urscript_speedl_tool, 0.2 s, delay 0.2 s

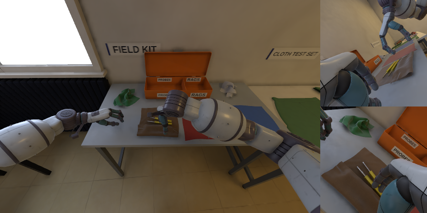R 18 534 382, 2 99 -16, -19 16 97, 75, tips 21 10 153, 30 106 155, 6 106 155. L -260 577 443, 53 81 24, -74 58 -34, 20, tips 21 -38 154, 30 -78 155, 6 -78 154. Base. Head 0 45. Camera 1446, 0 71 71, 100 0 0

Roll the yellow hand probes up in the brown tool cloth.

speedl(in_tool([-0.127, -0.016, -0.038, -0.16, -0.07, -0.53]), a=5) # right
rq_move(94) # right
set_thumb([0.000, 0.000, 0.000]) # right
set_index([0.000, 0.000, 0.000]) # right
set_middle([0.000, 0.000, 0.000]) # right
speedl(in_tool([0.000, 0.000, 0.000, 0.00, 0.00, 0.00]), a=5) # left
rq_move(213) # left
set_thumb([0.000, 0.000, 0.000]) # left
set_index([0.000, 0.000, 0.000]) # left
set_middle([0.000, 0.000, 0.000]) # left
set_base([0.000, 0.000, 0.00])
set_head([0.00, 0.00])
